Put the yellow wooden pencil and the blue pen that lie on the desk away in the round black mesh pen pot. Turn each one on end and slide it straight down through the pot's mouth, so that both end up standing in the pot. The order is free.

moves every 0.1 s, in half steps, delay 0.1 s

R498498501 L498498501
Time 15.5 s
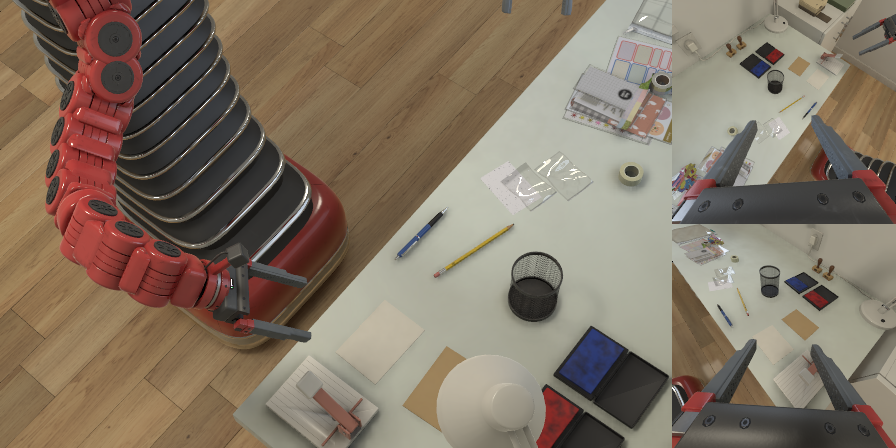C559 R463831411577564504509496400080e381801446 L554787509489577437401484498080e525751581

R498502501 L498504501
R498514501e504518499 L498516501e502516499
R498532501e504536499 L497532502e502536499
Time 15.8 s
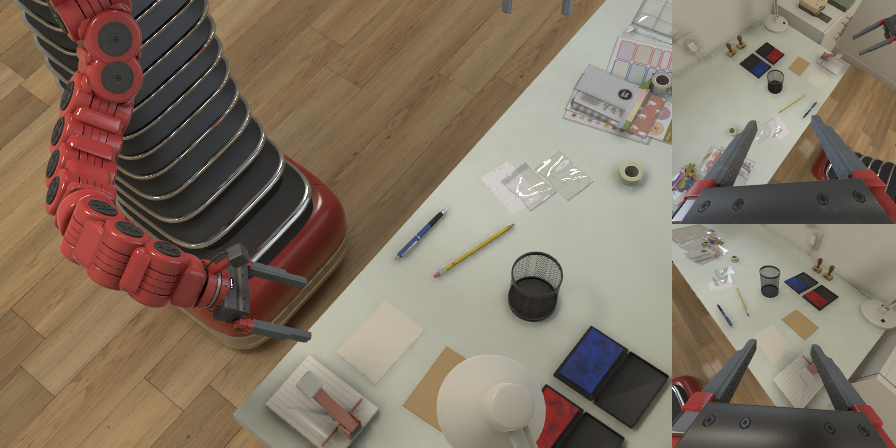C559 R463831411577564504509496400080e381801446 L554787509489577437401484498080e526751581

R498552501e503554498 L497552502e502554499
R498566501e503566500 L498566501e500566497
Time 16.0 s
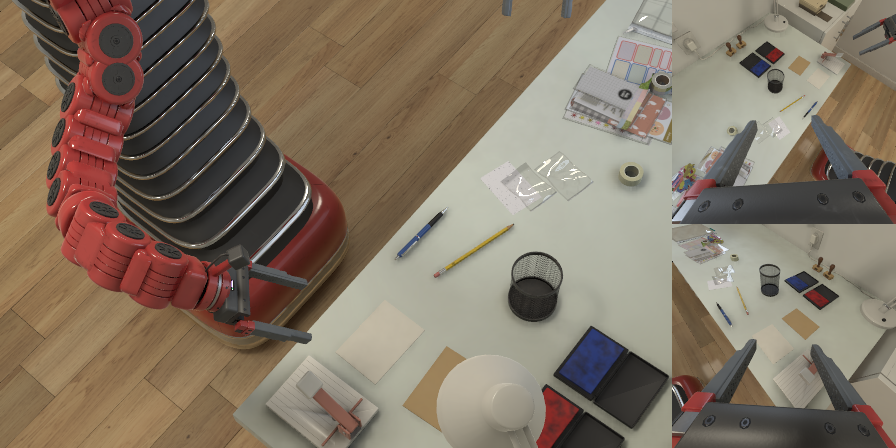C559 R463833411577564504509496400080e381803446 L554789509489577437401484498080e526753581

R498566501e504564502 L498568501e500564497
R498558501e504556502 L498558501e500556497
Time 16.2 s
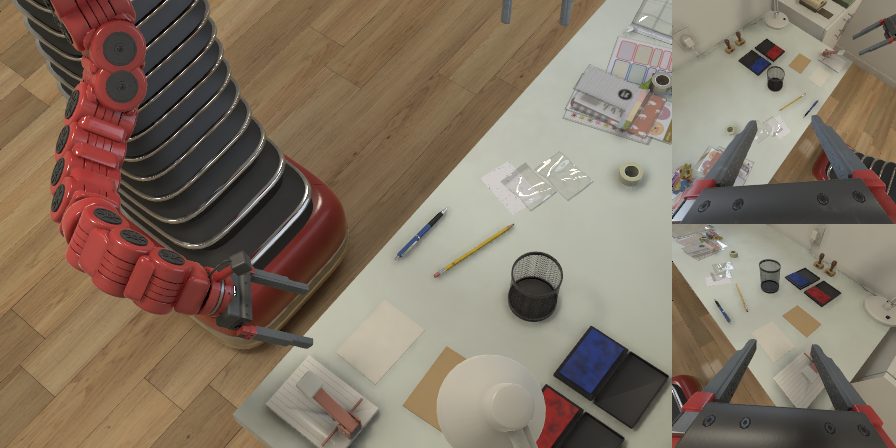C559 R463838411577564504509496400080e381808446 L554794509489577437401483498080e525758581

R498550501e503550500 L496548501e502550499
R498548501e503552498 L497548502e502550499
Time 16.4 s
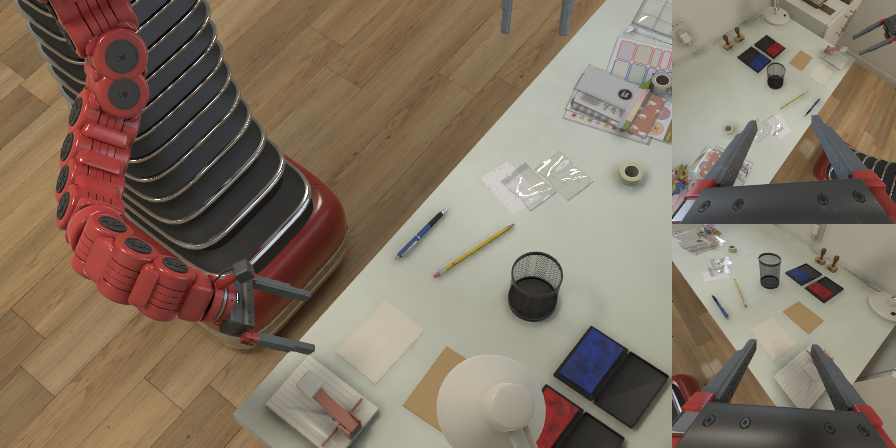C559 R463844411577564504509496400080e382813446 L554800509489577437401483498080e525763581

R498548501e503552498 L497548502e502550499
R498544501e503548498 L498544501e502546499
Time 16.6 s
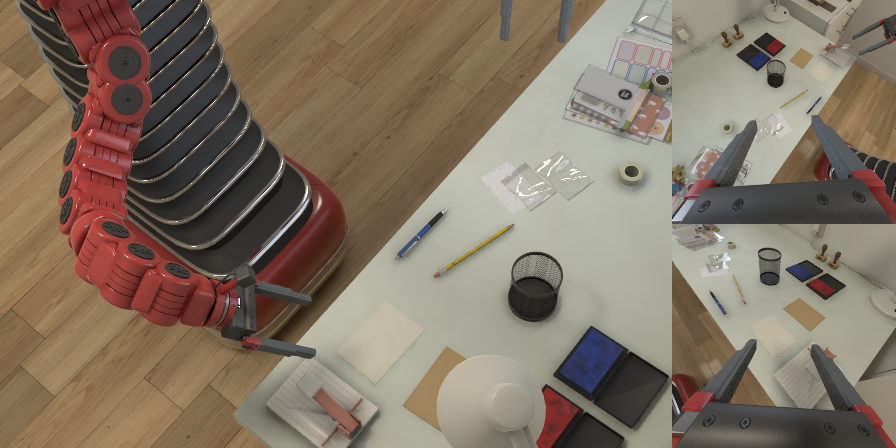C559 R463848411577564504509496400080e382817446 L554804509489577437401483498080e525767581

R498534501e502542496 L497534500e504540499
Le506526498
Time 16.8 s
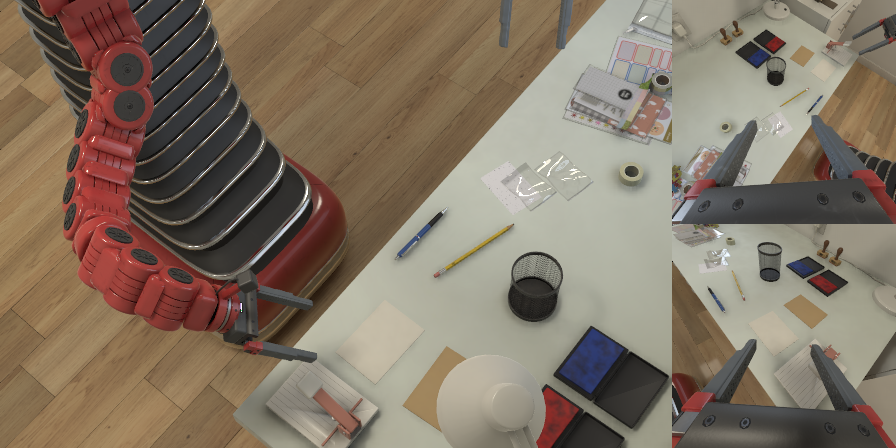C559 R463852411577564504509496400080e382821446 L554808509489577437401483498080e525771581

hold
L498500501
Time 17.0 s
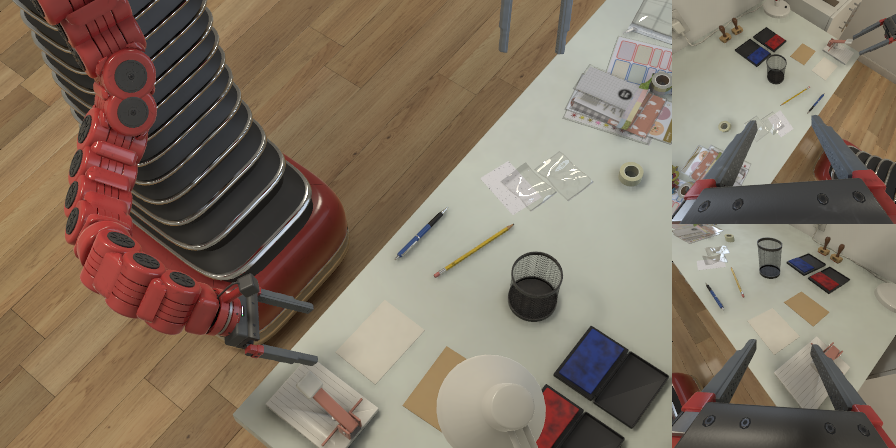C559 R463854411577564504509496400080e381824446 L554810509489577437401483498080e525774582

hold
hold
R512502519500494500500
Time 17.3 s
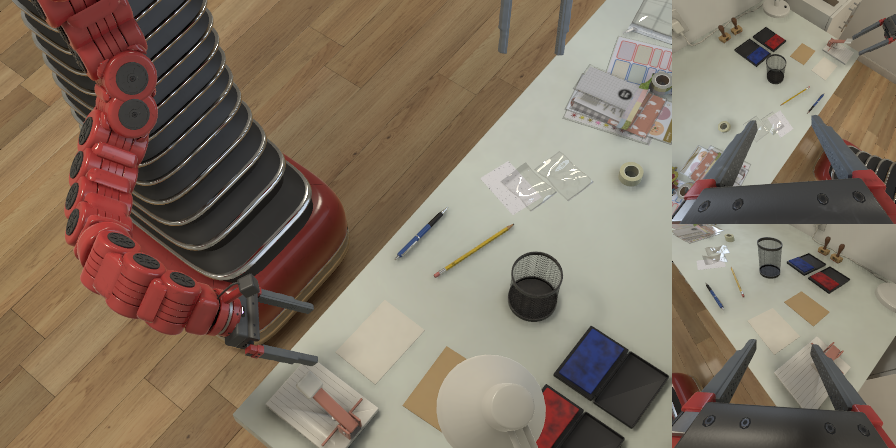C559 R463854411577564504509496400080e381824446 L554810509489577437401483498080e526774581

R528506539500486497487
R552508571502474496500
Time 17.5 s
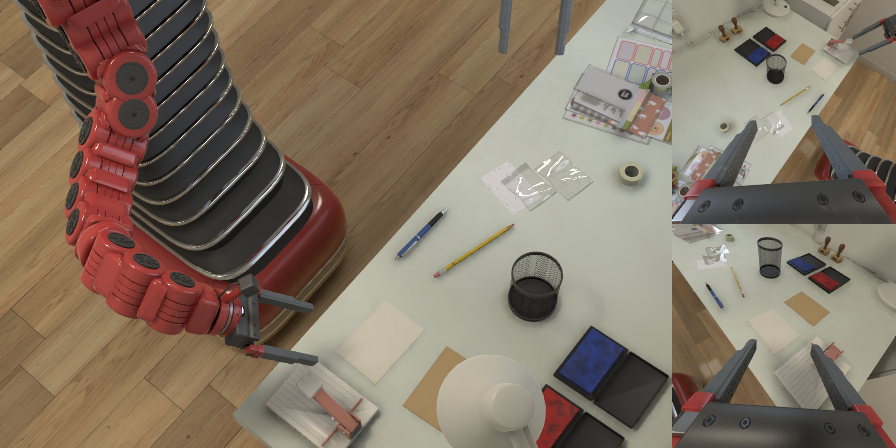C559 R463854411577564505509496400080e382824446 L554810509489577437401483498080e526774581

R571510595502466496472
R582508613502460496500
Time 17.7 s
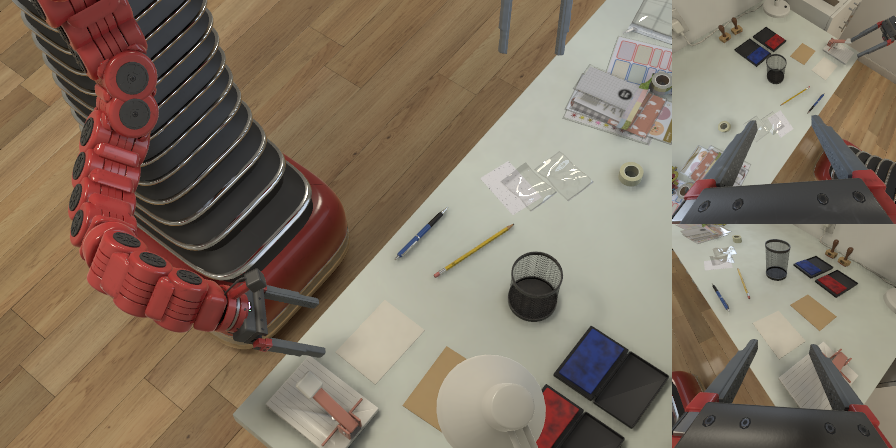C559 R466855415577564509515497401069e384825446 L554810509489577437401483498080e526774581

R587508620503458498484
R587510622505458496500
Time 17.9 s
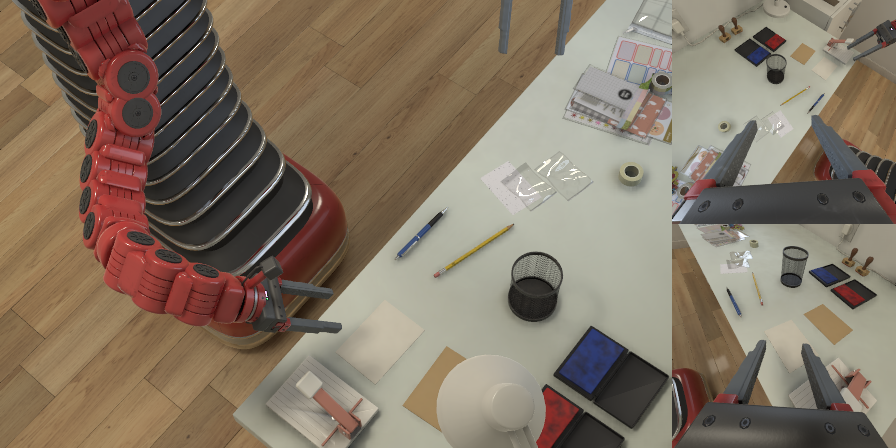C559 R473856424576563517525497403052e389827447 L554810509489577437401483498080e526774581

R585514624505456496495
R584522622505456496500
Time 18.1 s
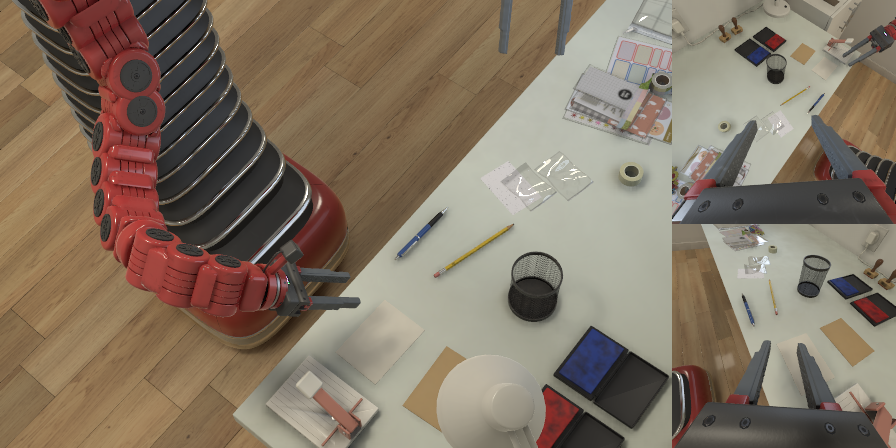C559 R480857433574562527536497407039e395829448 L554810509489577437401483498080e526774581

R583530618503454498500
R575544607503452500500
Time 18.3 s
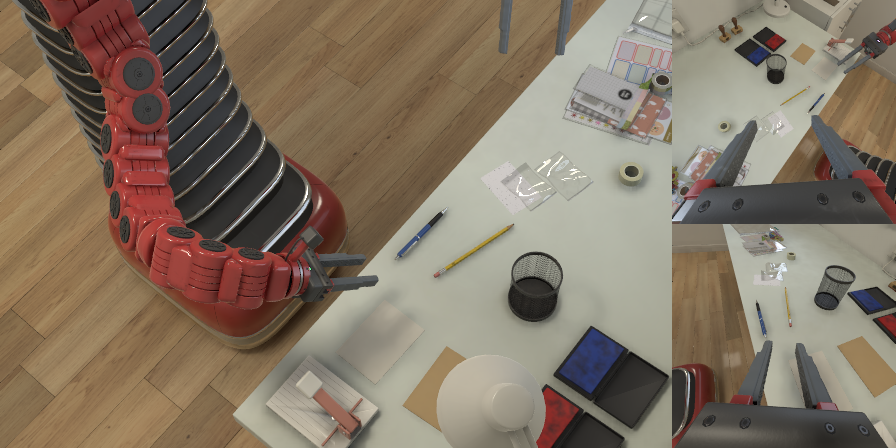C559 R487859443571561536547498412034e402830449 L554810509489577437401483498080e526774581

R562558593503454500500
R542562571503462500500
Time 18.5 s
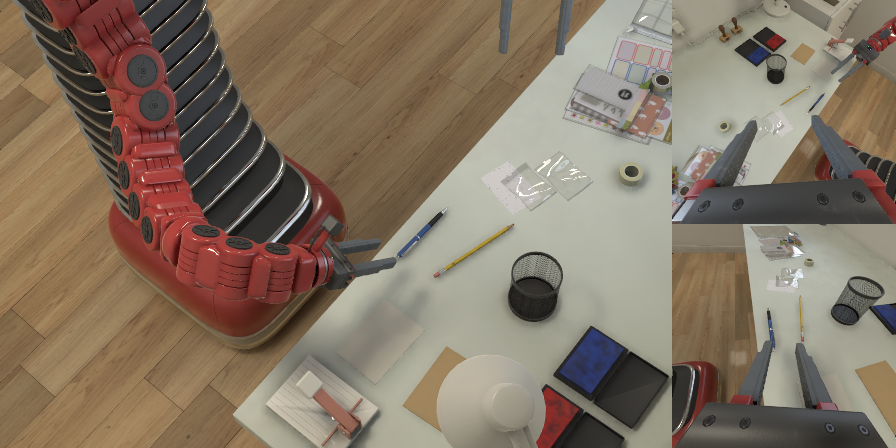C559 R494862451566560546558499418034e411831450 L554810509489577437401483498080e526774581

R528556549503474500500
R514536527500484500500
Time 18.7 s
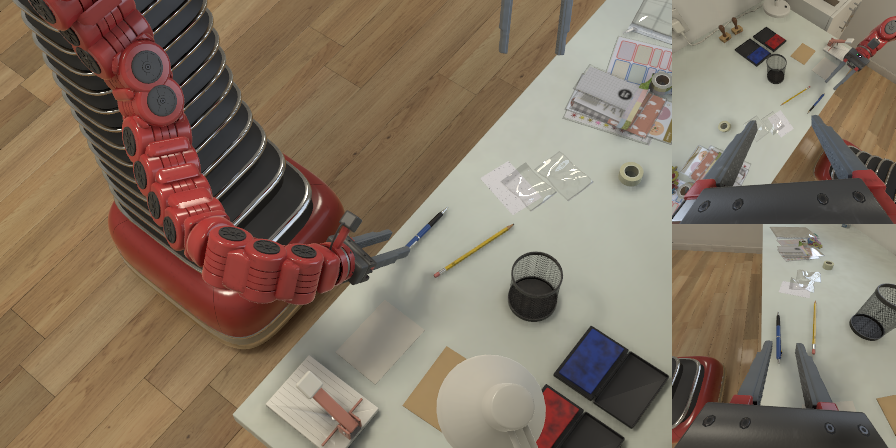C559 R498867458560559554567500426034e419832452 L554810509489577437401483498080e526774581

hold
hold
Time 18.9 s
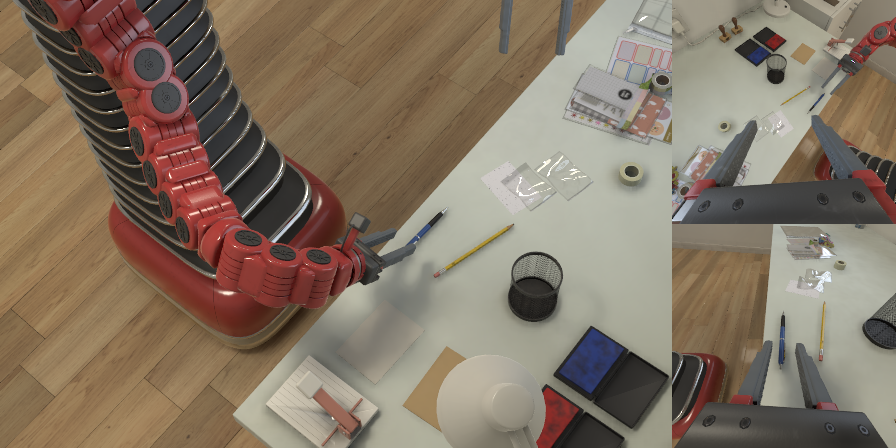C559 R500871461557559558571500430034e422832452 L554810509489577437401483498080e526774581

hold
hold
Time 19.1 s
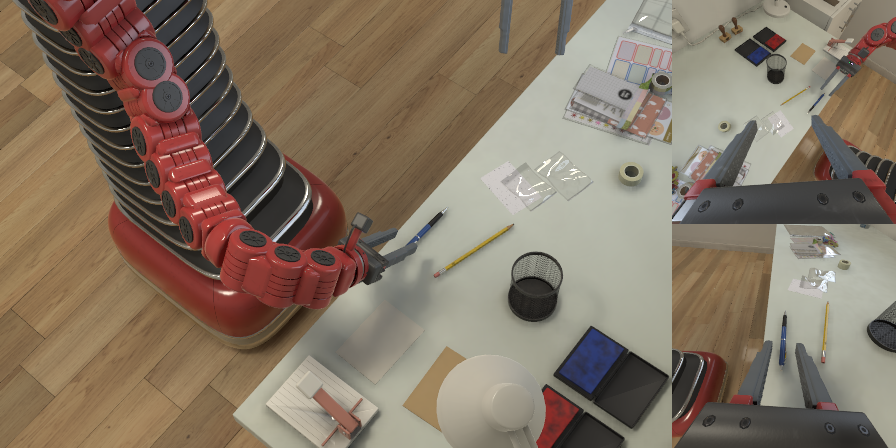C559 R500872461556559558572500431034e423832452 L554810509489577437401483498080e526774581

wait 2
R497496500
R496494498
hold
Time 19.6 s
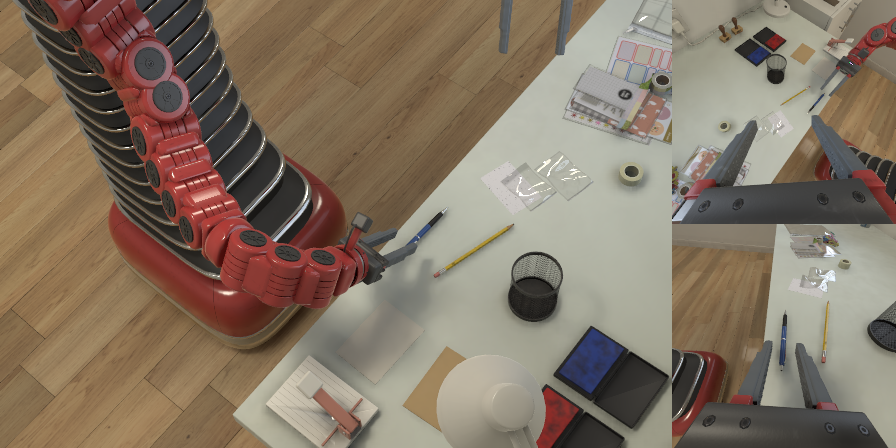C559 R500872461556559558572500431034e423832453 L554810509489577437401483498080e526774581

hold
hold
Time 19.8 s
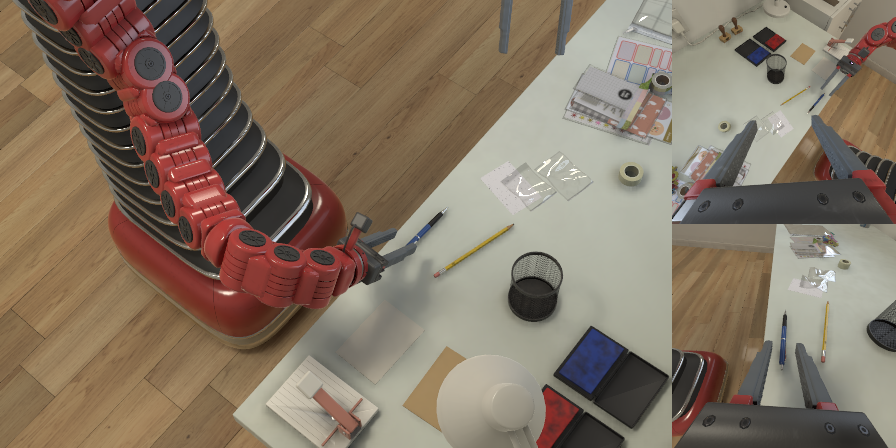C559 R500871461556559558572500431034e423832452 L554810509489577437401483498080e526774581

R498498501
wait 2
R502516506
R507532509
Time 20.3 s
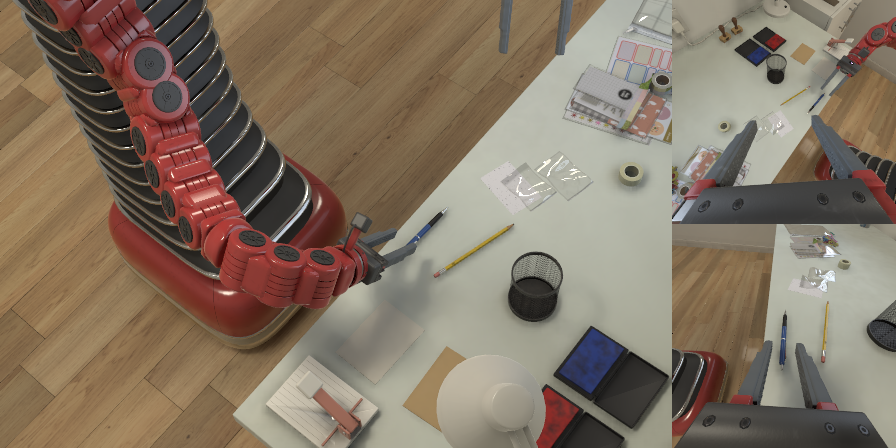C559 R500871461556559558572500431034e423832452 L554810509489577437401483498080e526774581

R510544513
R509544511
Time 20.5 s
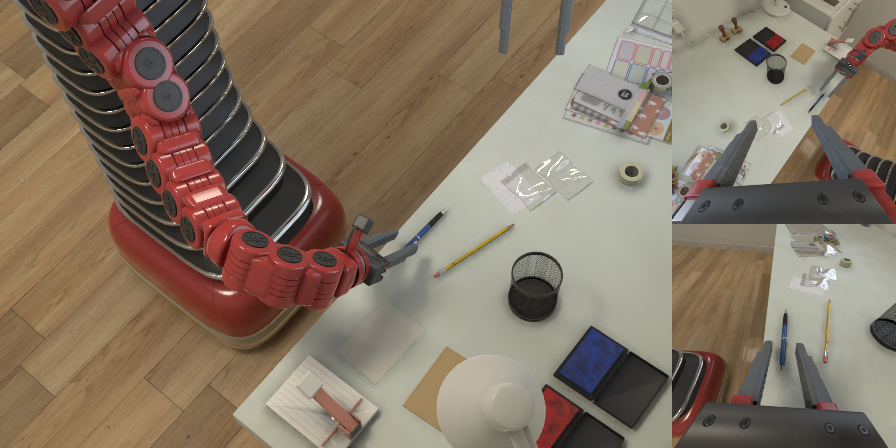C559 R501874462556559558572500431034e424833453 L554810509489577437401483498080e526774581

R506536508
R503524508
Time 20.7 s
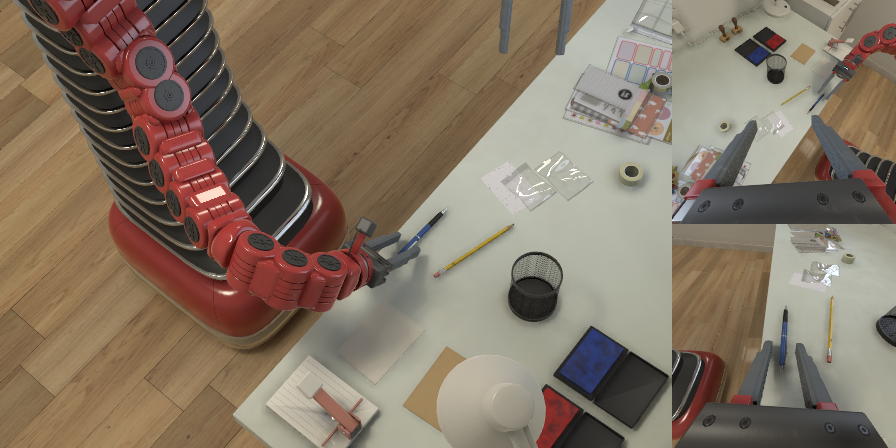C559 R502877463556559558572500431034e425834454 L554810509489577437401483498080e526774581

hold
hold
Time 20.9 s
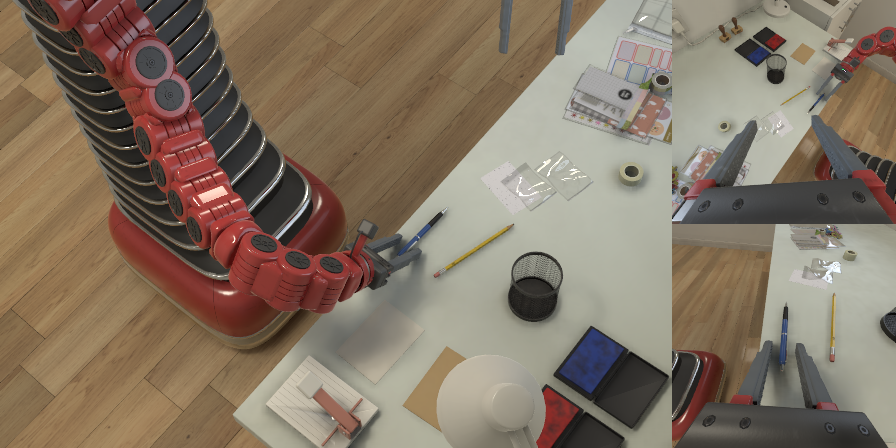C559 R502880463556559558572500431034e425835455 L554810509489577437401483498080e526774581

hold
R498502501500500500474
hold
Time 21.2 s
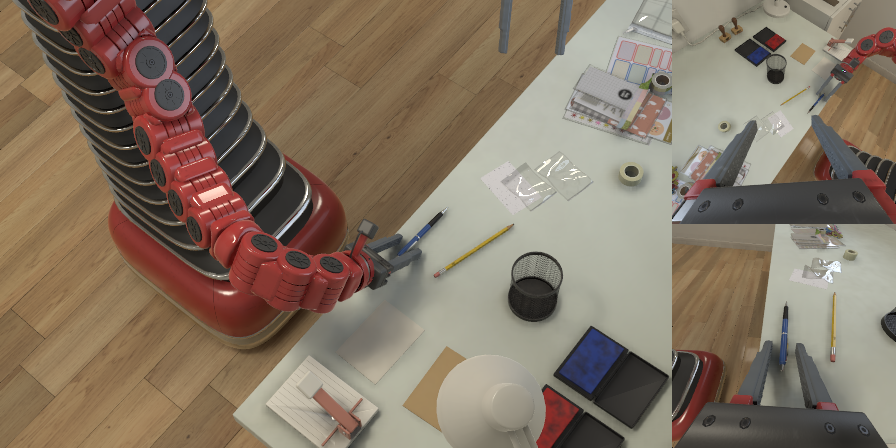C559 R502880463556559558572500431034e425836455 L554810509489577437401483498080e526774581

hold
hold
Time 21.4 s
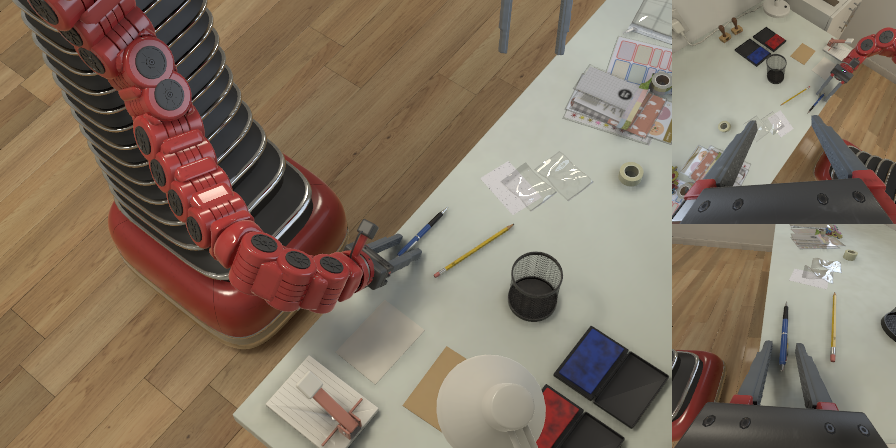C559 R502880463556559558572500431034e425836455 L554810509489577437401483498080e526774581

hold
hold
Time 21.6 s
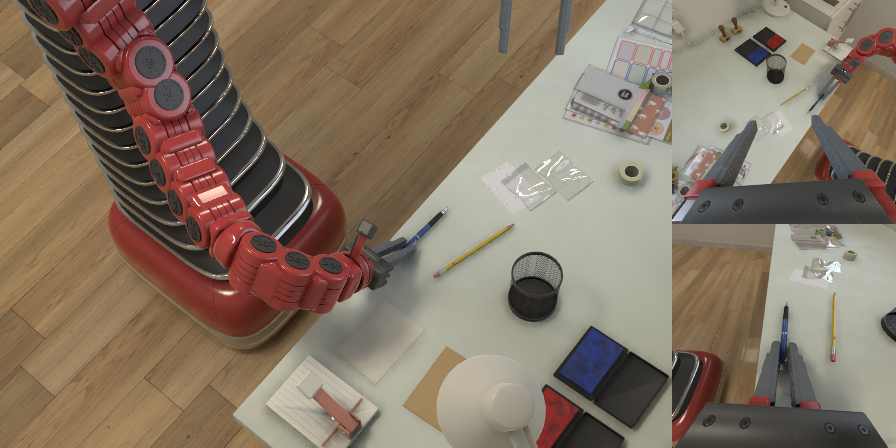C559 R502880463556559558572500431012e425836455 L554810509489577437401483498080e526774581

R500502503
hold
R500502503498500501490
hold
